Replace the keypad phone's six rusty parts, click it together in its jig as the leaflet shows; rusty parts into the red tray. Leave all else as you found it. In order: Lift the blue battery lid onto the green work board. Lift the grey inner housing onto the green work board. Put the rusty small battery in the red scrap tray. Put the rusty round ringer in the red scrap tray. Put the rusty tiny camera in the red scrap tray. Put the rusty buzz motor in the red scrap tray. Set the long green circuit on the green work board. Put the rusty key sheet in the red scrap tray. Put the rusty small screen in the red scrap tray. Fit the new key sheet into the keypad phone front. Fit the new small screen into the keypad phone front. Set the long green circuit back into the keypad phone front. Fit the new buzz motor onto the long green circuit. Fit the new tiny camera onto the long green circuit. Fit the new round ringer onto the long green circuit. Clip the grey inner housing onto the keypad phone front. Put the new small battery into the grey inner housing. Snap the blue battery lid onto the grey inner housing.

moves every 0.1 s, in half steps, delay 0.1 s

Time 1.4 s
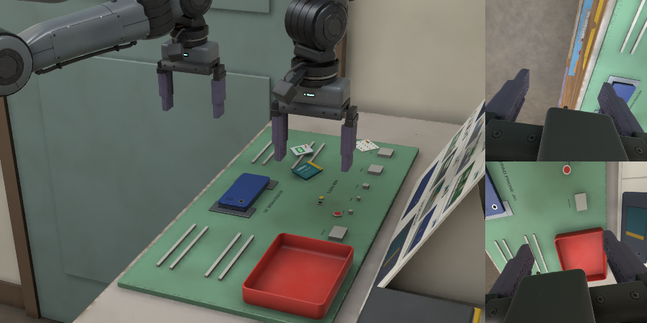C526 R524629518500600500592500461094e576536472 L474636589500600500592500462094e404591533

hold
B503502500
B510508500
B520516501
B529524501
B537530501
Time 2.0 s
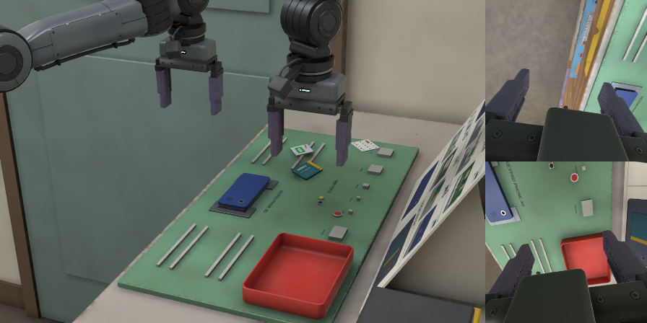C526 R522629525500600500592500462094e574536478 L472636596500600500592500462094e403591538

B543534502
B547537502
B549539502
B548539501
B546537501
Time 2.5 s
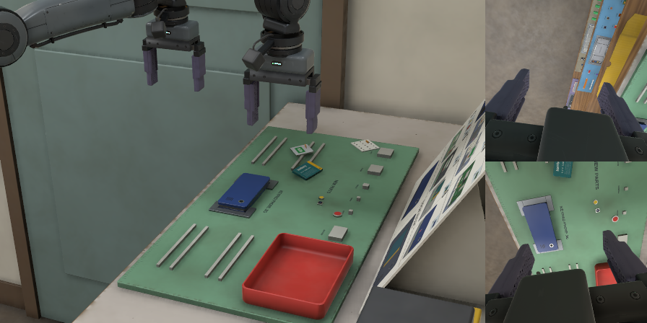C526 R513629557500600500593500462094e566536508 L463636628500600500593500462094e394591567

B542533502
B535528502
B527522501
B518514500
B509507500
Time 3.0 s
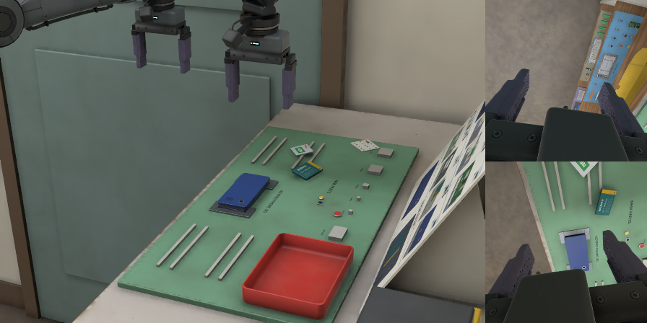C526 R505629582500600500593500463094e558536535 L455636653500600500593500463094e386591593

hold
hold
hold
hold
hold
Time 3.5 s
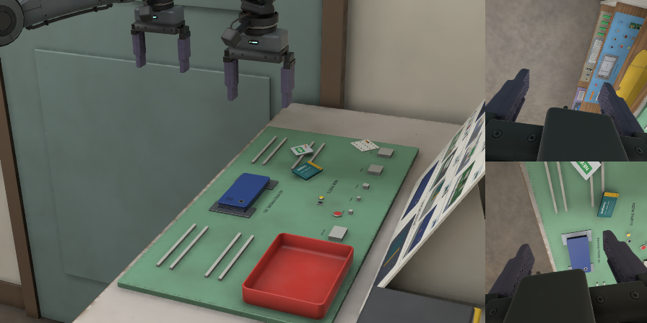C526 R505629583500600500593500463094e557536538 L454636653500600500593500463094e385591596

hold
R498504492500500500471
R495512479
R488528453
R482544427500502500500
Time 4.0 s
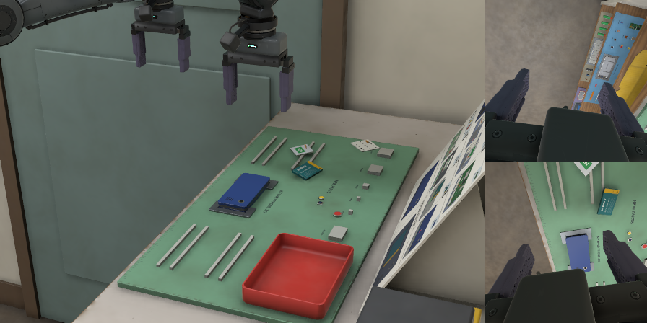C526 R504631580500600500593500463094e557536537 L454636654500600500593500463094e385591596

R477554406
R474556400
R481556419
R488554443
R493552471
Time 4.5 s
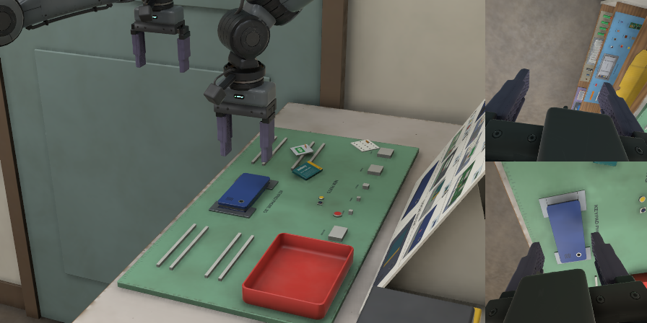C526 R499646557500600500592499462065e556539523 L454636653500600500593500463094e385591596

R497548491
R498532499
R500516500
R502506501
hold
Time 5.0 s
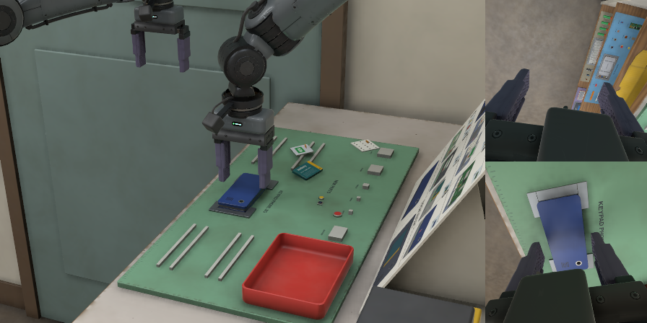C526 R498656554500600500592500462065e554543521 L454636654500600500593500463094e385591596

R499500502500502500500
Re504496508
hold
hold
R501508498
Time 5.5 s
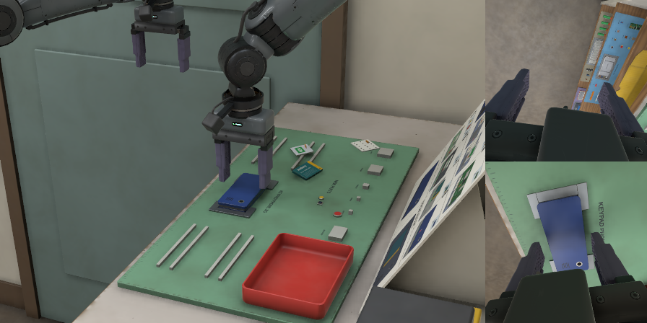C526 R498656555500600500592500461065e555542523 L454636654500600500593500463094e385591596

R501516498
R498514499
R498508499
R500508500
R500510500
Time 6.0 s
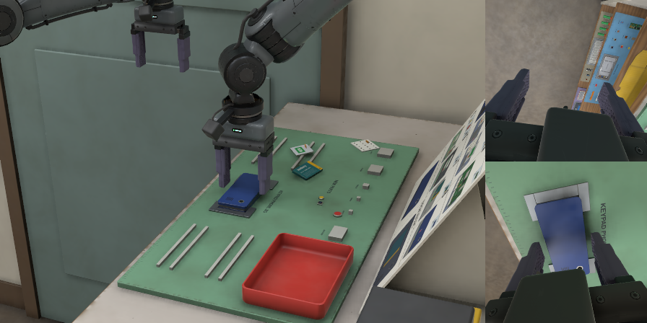C526 R498659554500600500592500461065e554544523 L454636654500600500593500463094e385591596

hold
hold
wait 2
R500500500500498500460
R500500500500498500460
R500500500500500500460
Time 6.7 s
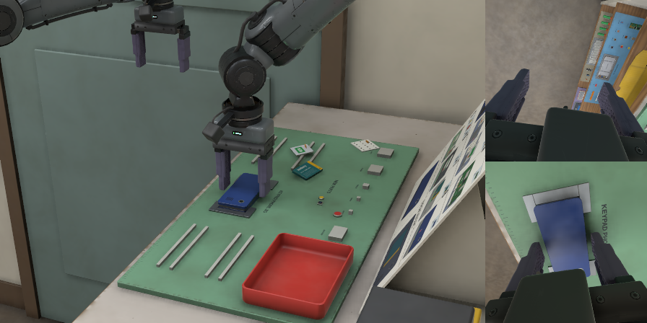C526 R498660554500600500592500462065e554545523 L454636654500600500593500463094e385591596

R500500500500500500460
R500500500500500500490
R500500500500500500490
R500500500500500500490
R500500500500498500500
R500500500500496500500
R500500500500494500500
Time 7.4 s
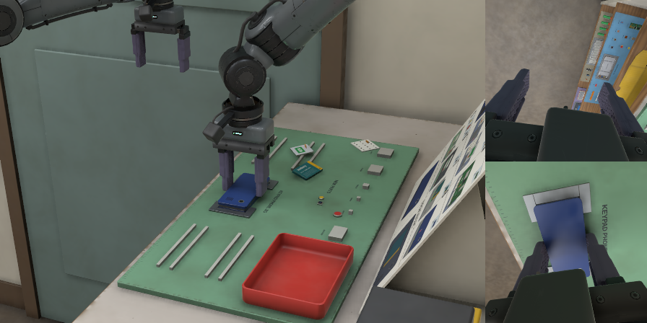C526 R498660554500600500593500463052e554545523 L454636654500600500593500463094e385591596

R500500500500494500500
hold
R500498500
R500496500
R500494500
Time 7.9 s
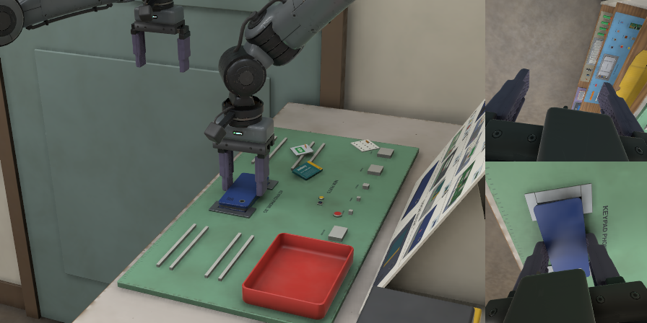C526 R498659554500600500594500465052e554545523 L454636654500600500593500463094e385591596

R500494500500504500500
R500492500500506500500
R498490499500504500500
R494486498500504500500
R487486494
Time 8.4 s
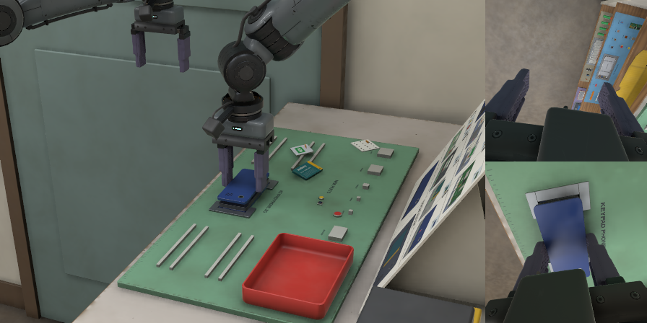C526 R498657554500600500593500462052e554543523 L454636654500600500593500463094e385591596

R483488493
R481492492
R485496494
R492498497
hold
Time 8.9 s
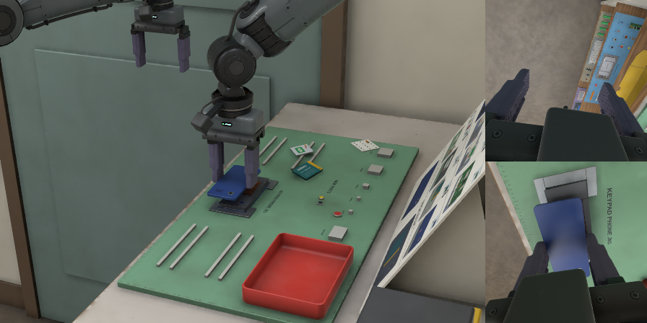C526 R494655553500600500592500461052e554544523 L454636654500600500593500463094e385591596

hold
R497500493
R491500482
R479500456
R466500433
R457500414
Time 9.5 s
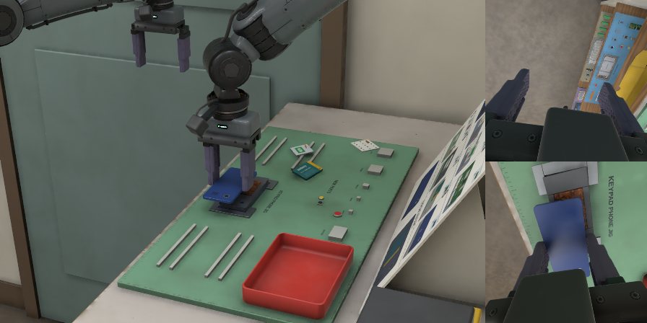C526 R492654550500600500592500462052e554544520 L454636654500600500593500463094e385591596

R452500404e491502460
R451500398e486510457
R453500402e478524458
R462500418
R473502440
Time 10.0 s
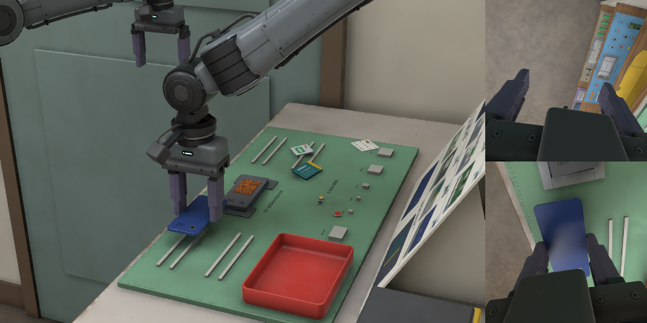C526 R479655524500600499592500461052e550547509 L454636654500600500593500463094e385591596

R485510468
R495516487
R498516496
R500510500
hold
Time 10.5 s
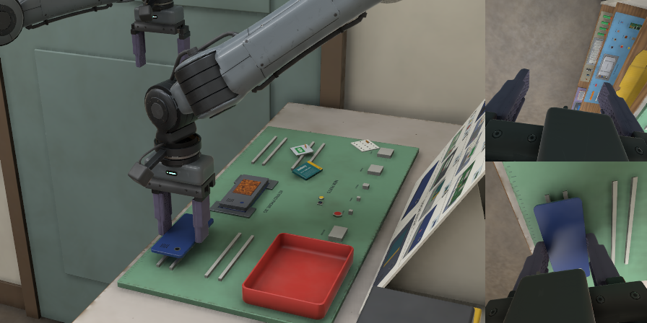C526 R474657513500600500592500462052e546553507 L454636654500600500593500463094e385591596

R501502503
hold
R500500500
hold
R500504500
R500508500
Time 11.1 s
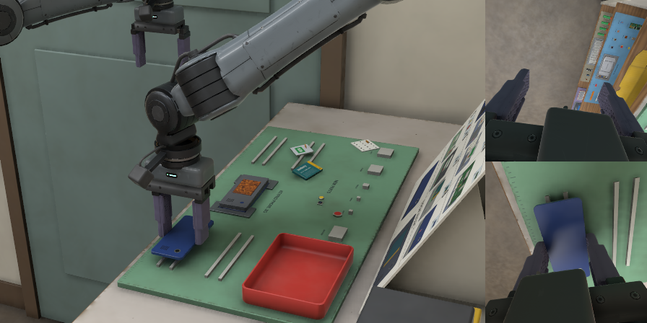C526 R474658513500600500592500462052e546553507 L454636654500600500593500463094e385591596

R498510499
R498508499
R499508502
R500508500
R500506500
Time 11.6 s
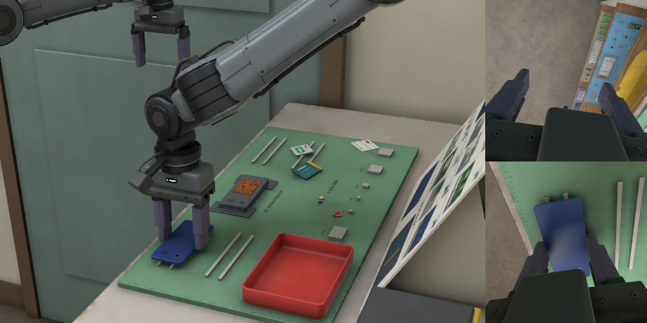C526 R474660513500600500592500461052e546554508 L454636654500600500593500463094e385591596

hold
hold
R500500500500500500510
hold
hold
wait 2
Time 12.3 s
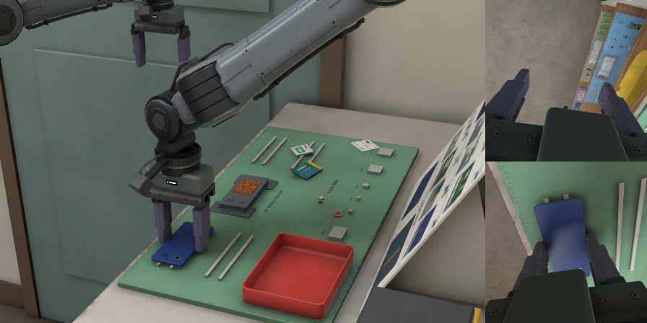C526 R474661513500600500592500462060e545554508 L454636654500600500593500463094e385591596

hold
R502494501
R502482504
R512474518
R524474543
R538480568
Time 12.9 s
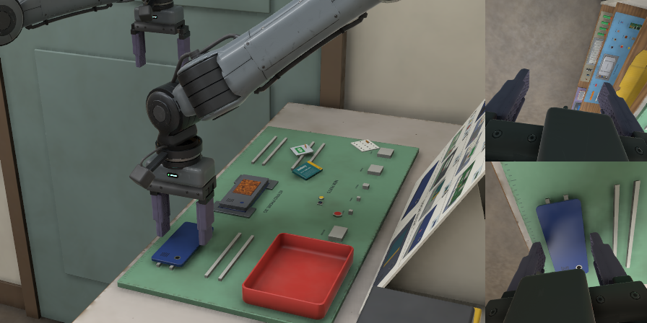C526 R475657515500600500592500462062e547551507 L454636653500600500593500463094e385591596

R548492586
R555498596e522472532
R560500604e519484540
R562500604e514492546
R556500592
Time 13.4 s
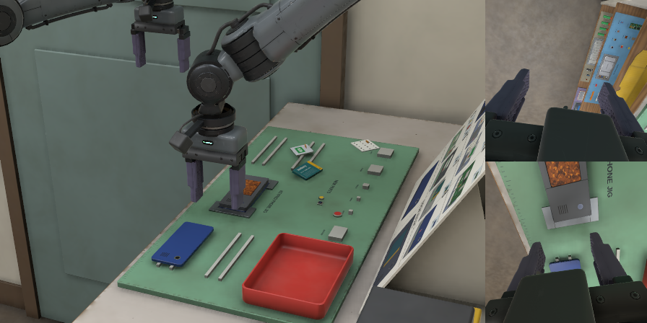C526 R486655535500600500592500462062e553543513 L454636654500600500593500463094e385591596

R542502573
R522508539
R507512515
R502512504
R502510501
